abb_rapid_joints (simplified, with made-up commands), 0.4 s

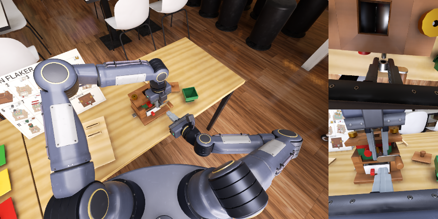R joints 67 92 50 144 -19 -56 -100, 409 -73 106, 84 48 -26, 50 -87 0, 0. L joints 0 65 49 87 -64 73 -80, 471 -30 108, 0 0 -100, 49 -87 0, 18. Torso joints 493. Base. Camera 42 -9 732, 53 -6 -84, -11 -99 0
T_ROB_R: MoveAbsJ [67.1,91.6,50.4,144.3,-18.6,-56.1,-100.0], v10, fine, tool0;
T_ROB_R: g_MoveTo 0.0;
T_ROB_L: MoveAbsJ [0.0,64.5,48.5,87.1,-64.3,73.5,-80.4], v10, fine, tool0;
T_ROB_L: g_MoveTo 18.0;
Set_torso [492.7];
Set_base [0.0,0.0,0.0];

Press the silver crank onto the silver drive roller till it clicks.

T_ROB_R: MoveAbsJ [66.8,93.6,48.3,143.7,-20.8,-56.8,-100.3], v30, fine, tool0;
T_ROB_R: g_MoveTo 0.5;
T_ROB_L: g_MoveTo 0.0;
Set_base [0.1,0.1,0.0];
